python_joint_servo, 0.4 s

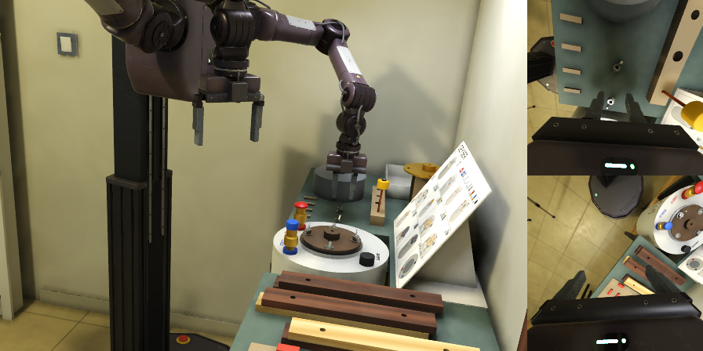R joints 161 66 -146 140 -80 24 -172, 322 -278 1159, 0 -1 -100, 58 82 -1, 110. L joints 82 54 -114 103 -61 -12 66, 413 257 896, 0 0 -100, 95 33 0, 38. Torso joints 853. Base. Camera 833 -1193 1430, -40 86 -31, 90 44 6
right.servo_j([2.813, 1.151, -2.556, 2.437, -1.403, 0.414, -3.006])
right.gripper.move(0.110)
left.servo_j([1.424, 0.943, -1.984, 1.805, -1.063, -0.204, 1.160])
left.gripper.move(0.038)
torso.move(0.853)
base.move(0.000, 0.000, 0.000)

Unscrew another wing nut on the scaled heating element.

right.servo_j([2.814, 1.154, -2.557, 2.440, -1.403, 0.412, -3.005])
left.servo_j([1.429, 0.673, -1.909, 1.700, -1.158, -0.165, 1.443])
